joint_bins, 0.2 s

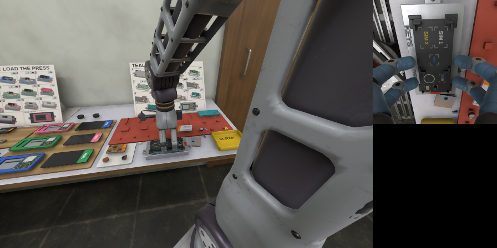R joints 10 -6 133 0 53 22, 630 -54 39, 0 0 -100, 85 -52 0, 54, tips 18 -35 134, 18 35 135, -18 35 135, -18 -34 134. Torso joints 157. Base. Head -41 34. Camera 313 132 368, 63 -54 -56, -66 -76 0

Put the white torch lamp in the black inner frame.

128 129 120 132 138 126 109 128 128 128 128 128 128 128 128 128 128 128 128 128 128 128 128 128 128
